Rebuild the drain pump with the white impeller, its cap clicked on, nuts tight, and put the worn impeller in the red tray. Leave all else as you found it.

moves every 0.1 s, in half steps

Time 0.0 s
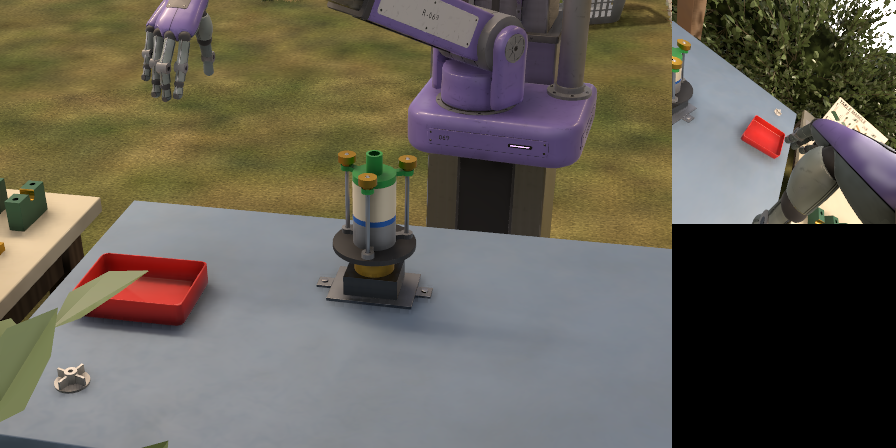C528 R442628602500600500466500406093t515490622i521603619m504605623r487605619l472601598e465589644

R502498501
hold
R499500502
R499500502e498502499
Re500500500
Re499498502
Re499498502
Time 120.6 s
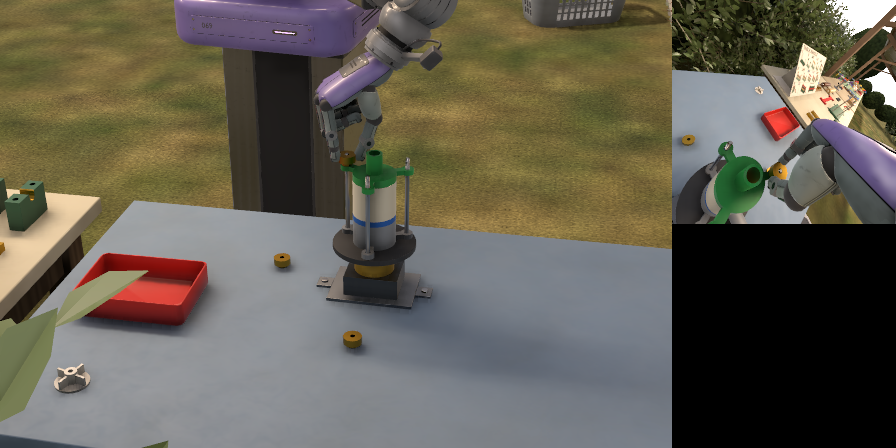C528 R498640562500600501404501473002t516530623i516563622m507532571r492528566l483531557e512589595

R498500501498394499500t501519493i502486496
R498498501498394499500r500501498
R498498501499392498500t500521492i503484495
R498498501499392498500t500523491i503481495
R498498501499392498500t500525490i504478493
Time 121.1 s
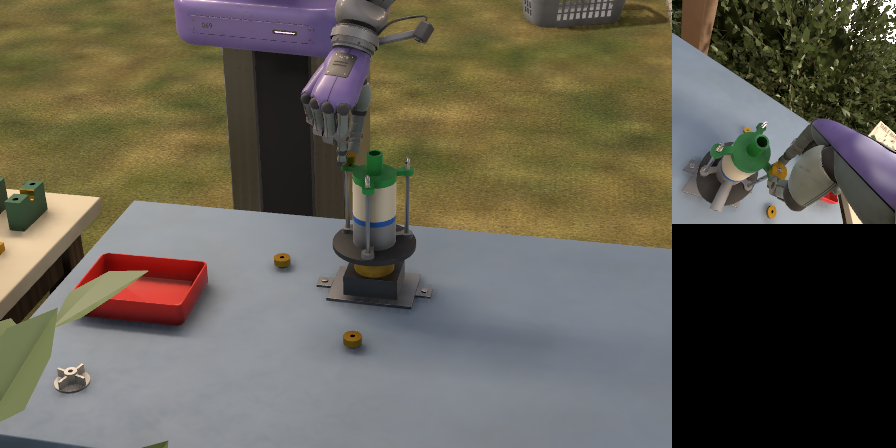C528 R498640562500600502465501406002t517531622i516564622m507533570r492529564l483531557e494589612

R498498501498392499500t501532485i505469488
R498498501499392498500t502533484i506467487
R498498501499400498500t501525489i503475491
R498498499499440498500t500508497i501491498r500500499
R498498501499492498500t500499500i501500500r500499500
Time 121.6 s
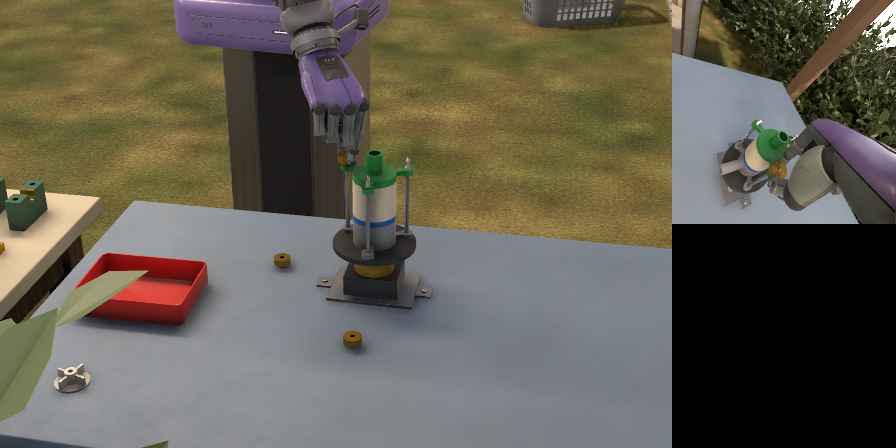C528 R498640562499600500545501411002t518531622i516564622m507533570r492529564l483531557e477589609

R498498501501550498500t499499500i501501500r499500500
R499500502502592499500t499499500i500501500r500501500
R499498502500612500500t500499500r500501500
R500498500499618502500t501498499i500501500r500500499
R498498499499620502500t500494500i500505501m500500504r500500503l500500503
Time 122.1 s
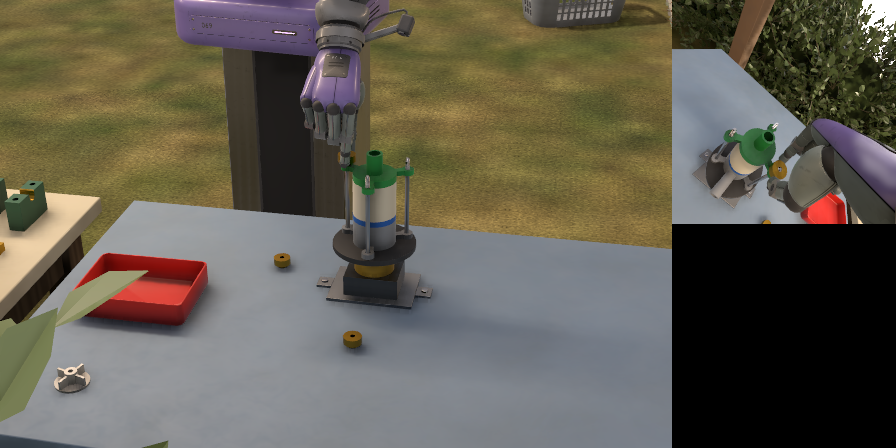C528 R498640562500600501474502403006t517529622i516567623m507533570r492529565l483531557e492589613

R498498499499620502500t498495500i499505500m500501506r499501505l500500504
R498498499499620502500t498497500i499503500m500502511r499501506l500500509
R500498500499620502500t498503500i499497500m499503514r499502510l499501512
R499498502501620502500t499506500i500494500
R499498502502612501500i500495500
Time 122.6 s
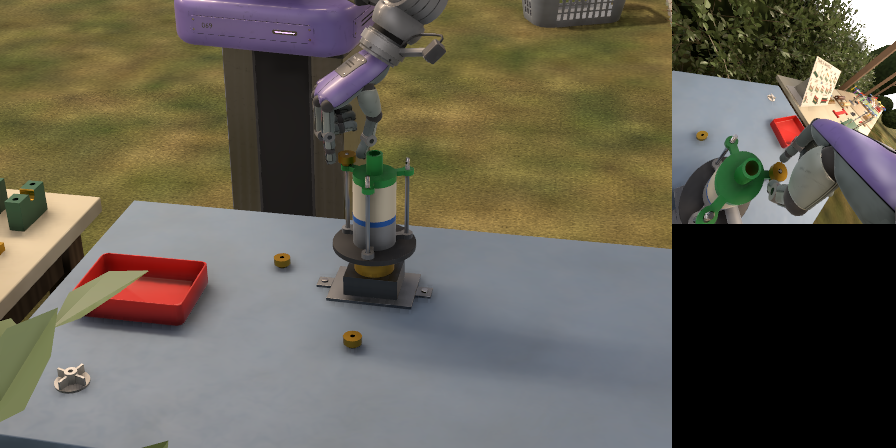C528 R498640562501600499403501475010t515527622i515568623m506535585r491531577l482531569e511589595

R499498502502576501500t500505500i500495500
R498498499502538501500t501501500i500499500
R498498501t502513495i502487497m500500498r500499498l501500499
R498498501502498501500t503525489i504475492m501498496r500499496l502500497
R498498501502490501500t504533484i506467487m501498496l502499496
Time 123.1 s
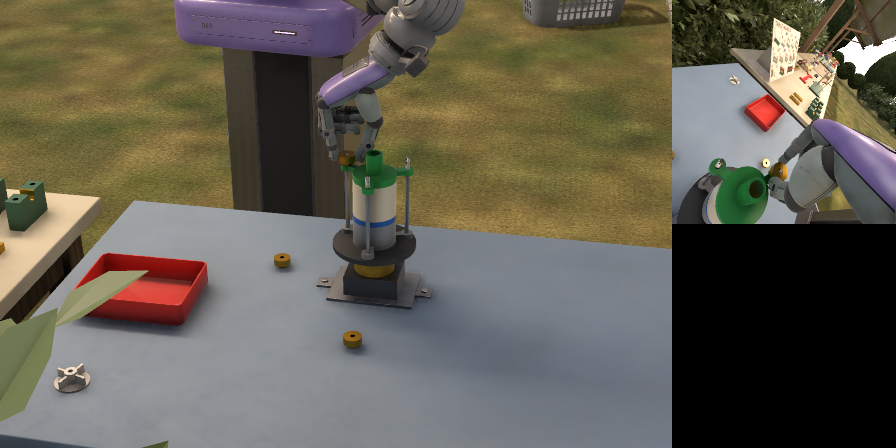C528 R498640562501600500400501508004t515530622i516563622m506535585r491531577l482532569e514590586

R499498502500478500500m500498496r500499496l502500496
R498496501500442500500m500498496r500499496l502499496
R498496501500406500500m500498496r500499496l501500496
R497498503500388500500m500499496r500499496l501499496
R499498504498382499500m500499496r500499496l501500496
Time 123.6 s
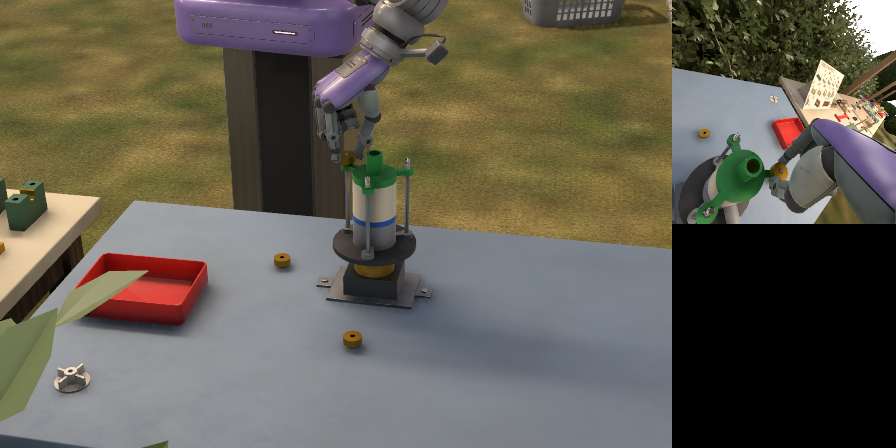C528 R498640562500600501412501452002t515531622i516562622m507532579r492529571l483531562e509589600

R497498503499382498500m500499496r500499496l501500496
R497498503499380498500m500499496r500499496
R498498501498382499500m500499496r500499496l500500498
R497498503498382499500
R497498503499382498500i506468487m500500497r500500497l500501499
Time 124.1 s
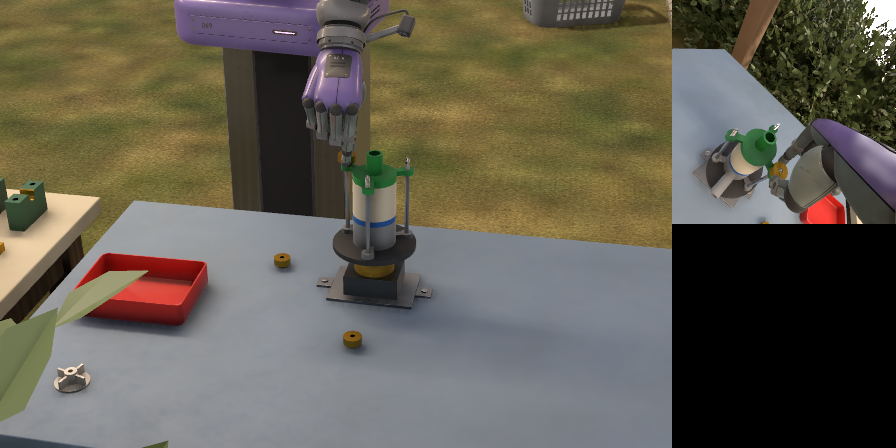C528 R498640562499600502497501400001t516532621i516563622m507531574r492528567l483530558e487589613

R496496501499388498500
R496496501499428498500
R498496501499470498500m500501498r500501498
R498496501
Rt502530485r500501498
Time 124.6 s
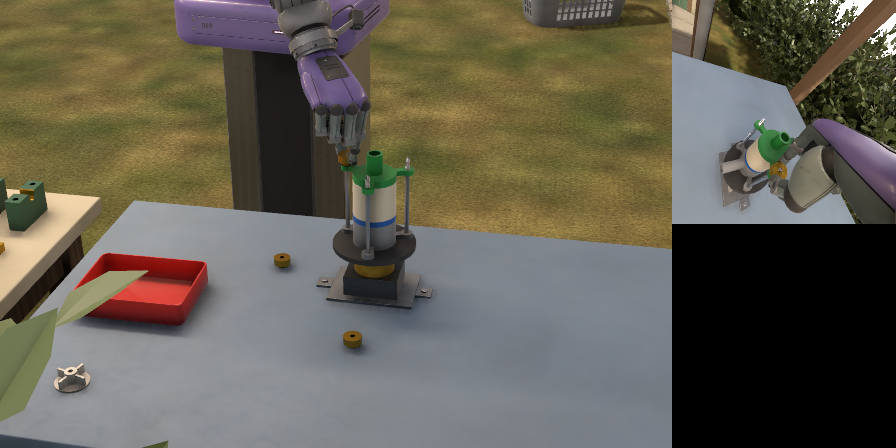C528 R498640562499600500548500413001t516532621i516563622m507532571r492529565l483531556e476590609

hold
hold
R498496501501506498500t500516494i503483495r500500499
R498498501501518498500t501500500i500501500r500500501
R498498501502556501500t500499500
R498498501502592501500
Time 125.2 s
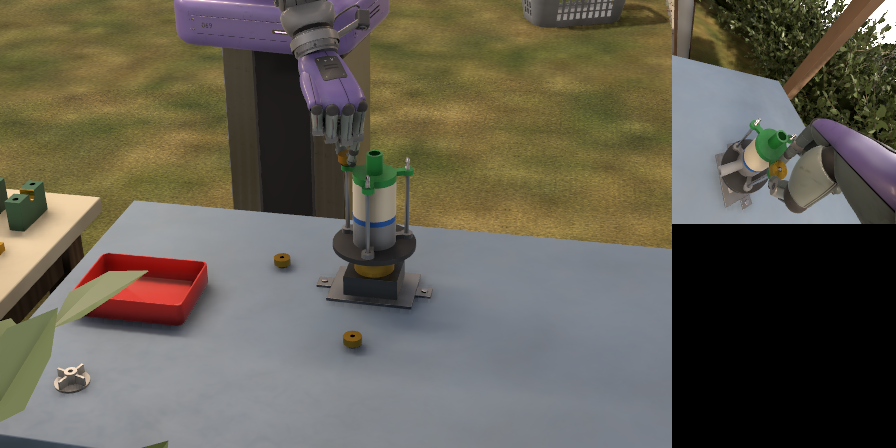C528 R498640562500600501533501406004t516530622i516566623m507532570r492529565l483531557e479589611

R499498502500614500500t500499500i499500500r500500499
R499498502499620502500r500500499
R500498500499620502500t501496499i500503500m500500501r499500500
R500496500499620502500t500494500i500506500m500502505r499501504l499501504
R498498499499620502500t499495500m500502507r499501506l499500506
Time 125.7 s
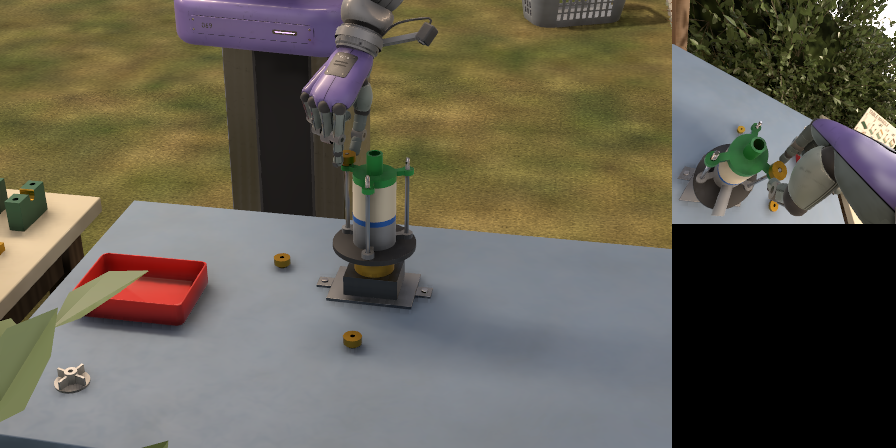C528 R498640562501600501437502423010t516526621i515569623m507533572r492529566l483532557e501589608

R498498499499618502500t499501501i500499500m499503515r499502512l499501513
R500498500501618502500t499505501i500494500r500502509
R499498502502614501500i500491499
R499498502504578501500t500505500i500497500m500501503
R498498501504538501500t500501500i500498500
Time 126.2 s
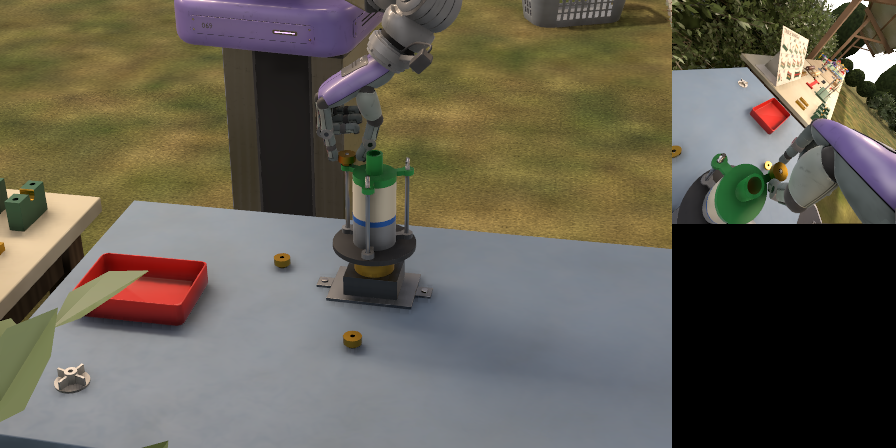C528 R498640562501600499400501505008t515528623i515565623m506536587r491532578l482532570e514589587

R499498502502510501500t501506498
R499498502500498500500t502514495i502489498m500499497r500499496l501499498
R499498502500490500500t502521492i503482495m500498496l502499496
R498498501500478500500t502521492i503480494m500498496r500499496
R498498501500442500500t502522492i503479494m501498496r500499496l502500496
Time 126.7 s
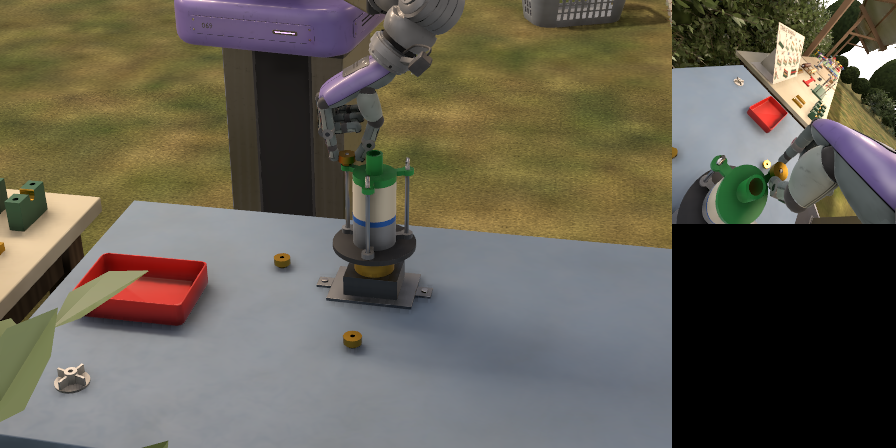C528 R498640562501600500400501502004t516530622i516564622m506534583r492531575l483531567e514589588

R497498503500406500500m501498496r500499496l501499496
R497496503500386500500i503481495m500499496r500499496
R497498503500382500500m500499496r500499496l501499496
R497498503498380499500t500522492m500499496r500499496l501500496
R497498503499382498500m500499496r500499496
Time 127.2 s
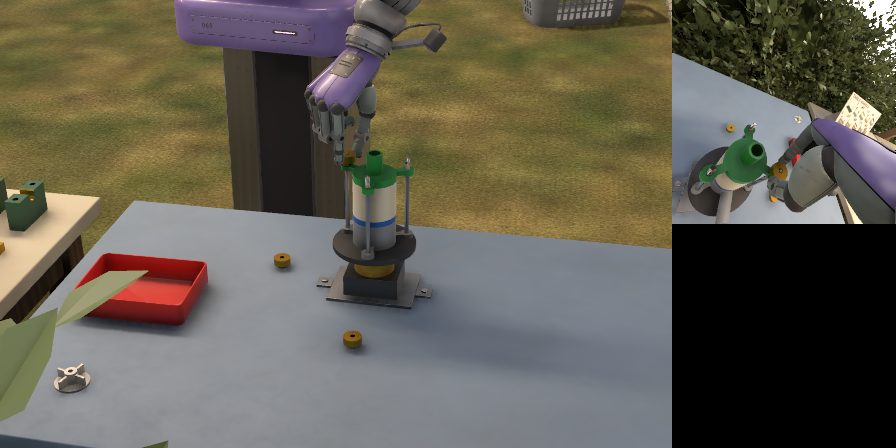C528 R498640562500600502439501421003t517530622i516563622m507532577r492529570l483530560e501589608

R497498503499380498500t499521492m500499496r500499496l500500498
R497498503499380498500i503482495m500499496r500500496l500500498
R497498503499382498500t498519493m500500497r500500496l500501498
R498496501497390497500t498514495i502486497r500500498l500501499
R498496499497432497500t500504499i501495499m500500501r500500501l500500501
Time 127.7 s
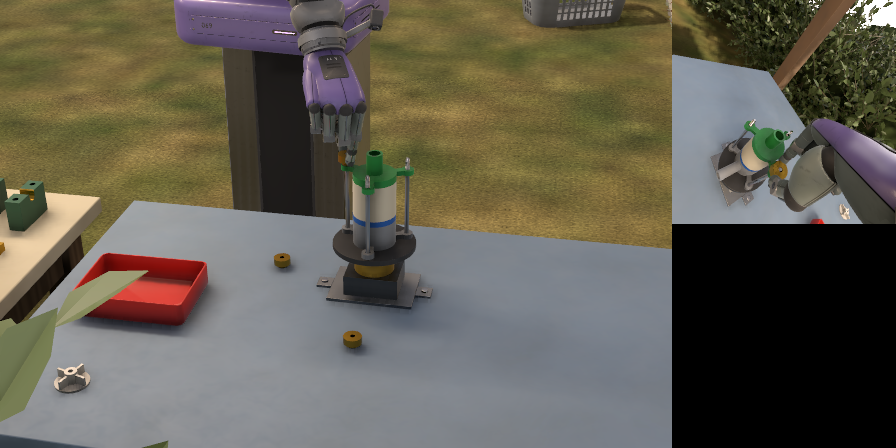C528 R498640562499600502535502406002t516531622i516564623m507532572r492529565l483531557e479589610

R498496501499486498500t501499500i500499500m500500502r500500502
R497498503501548498500t501499500i500501500
R499500502500592500500t500499500
R499498502500614500500t500499500i499500500
R498498501499618502500t500497500i499502500
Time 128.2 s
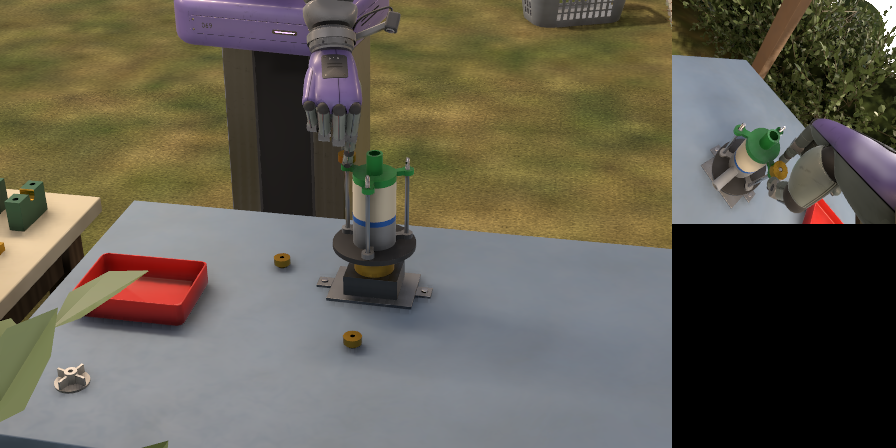C528 R498640562500600502494502400006t517529622i515567623m507532574r492529567l483530558e487589613

R498496501499620502500t500495500i500505500m500501503r500500503l500500502
R498496499498620501500t499496500m500502506r499501506l500499505
R500498500499618502500i500503500r499501506l500501508
R500498500501620502500t498503500i500495500m499504510r499503508l499502511
R500498500501620502500t499506500i501492499
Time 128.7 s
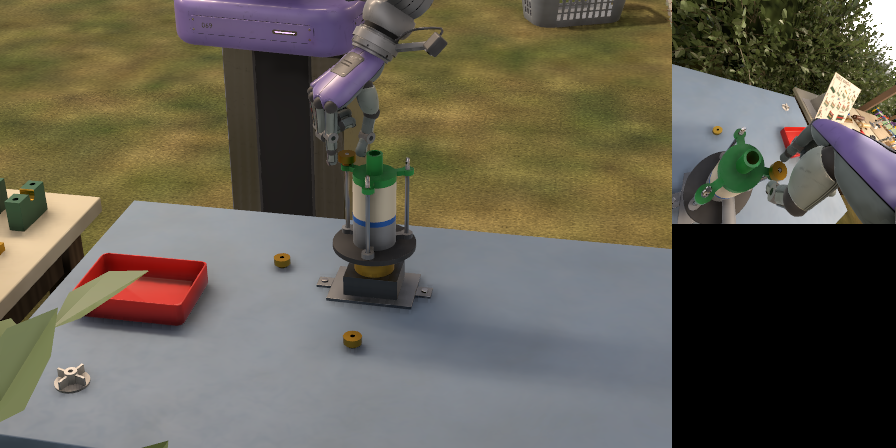C528 R498640562502600500411502454012t516525622i515570623m507534581r491530574l482531566e508589601

R498498499501614502500t499506500i500494500
R498498501501576502500t500505500i500497500r500500501
R498498501502536501500t501505499
R498498501502510501500t502512496i502489498m500498496r500499496l501500498
R499498502502498501500t503520492i503482495l502499496
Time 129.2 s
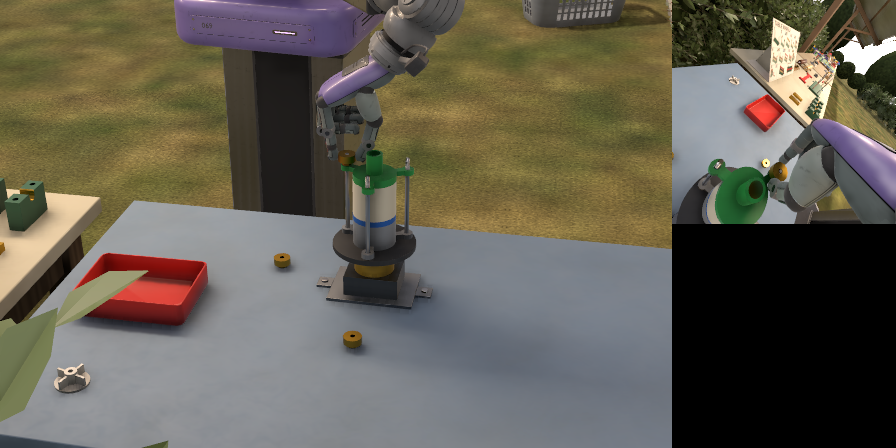C528 R498640562501600499400501510007t515529622i516565623m506536586r491531578l482532570e514589586

R499498502502490501500t503521492i503481495m501498496r500499496
R498498501500476500500t502523492i503478494m501498496r500499496l502500496
R498498501500442500500t502522492m501498496r500499496l502500496
R498498501501406498500m500499496r500499496
R499498502501386498500t503521492i503483495m500499496r500499496l501499496
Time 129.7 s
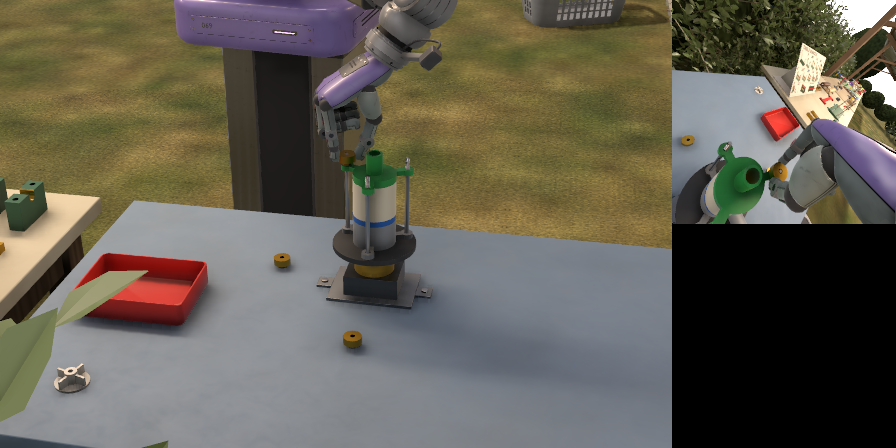C528 R498640562501600501404501471003t515530622i516562622m507533580r491530572l484531563e511589595

R499498502498382499500t502517494i502488497m500499496r500499496l500499496
R499498502498382499500t501513496i501491498m500499496r500499496
R497498503499382498500t502515495i502488497m500499496r500499496l500500498
R497498503499382498500t502521492i503480494m500500496r500500496l500501499
R497498503499380498500t502522492i503478494r500500496l500501499
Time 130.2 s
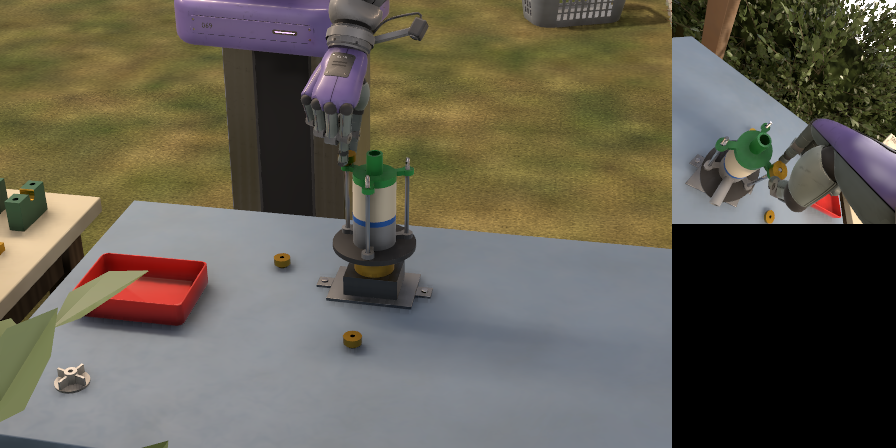C528 R498640562500600502476502403002t516531622i516564623m507532574r492528567l483530558e492589612

R498498501499380498500m500500497
R498496501497388497500i504477493m500500497r500500497l501500499
R498496501497430497500
R498496501499472498500t501520492i503480494r500500497
R498496501501494498500
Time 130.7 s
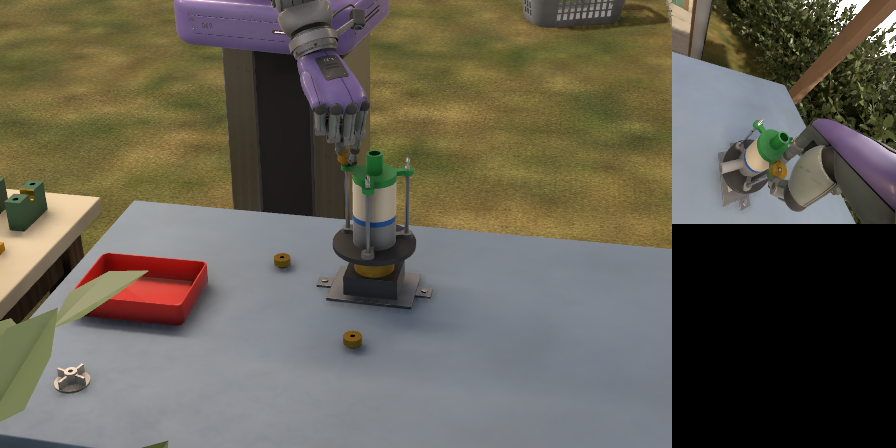C528 R498640562499600500547501412002t516531622i516564623m507532570r492529565l483531556e476589609

Rt501521492i503479494
hold
R498498501501504498500t500511497i501489498r500500499
R498498501500508500500t500499500i500499500r500500501
R498498501500534500500i500501500r500500501
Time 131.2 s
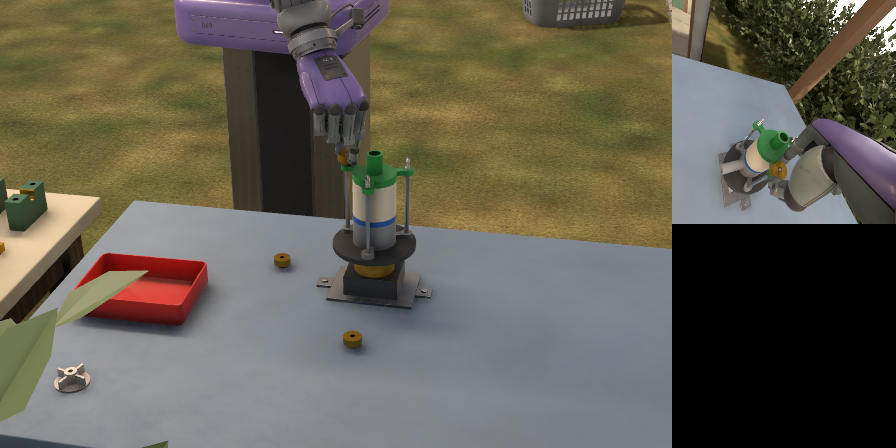C528 R498640562500600500546501411003t516530622i515565623m507532570r492528565l483531556e476589609

R498498501502576501500r500500499
R499498502500606500500t500499500i500501500r500500499
R501498502499616502500i500501500
R499498502499618502500t500496500i500504500
R500498500499620502500i500504500
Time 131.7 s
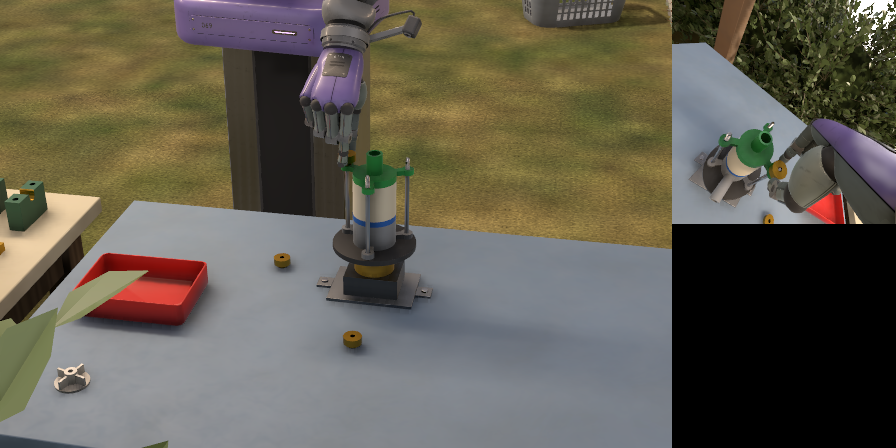C528 R498640562501600502464502407007t516528622i515567623m507532570r492528565l483531556e494589612

R500498500499620502500t500496500i500503500m500500503r500500502l500500502
R500498500499618502500m500501507r499501506l499500508
R499498502501618502500t499506499i500494499m499504517r499503512l499502514
R498498501501618502500i500495500m499504514
R500498500501596502500t500506500i500497500
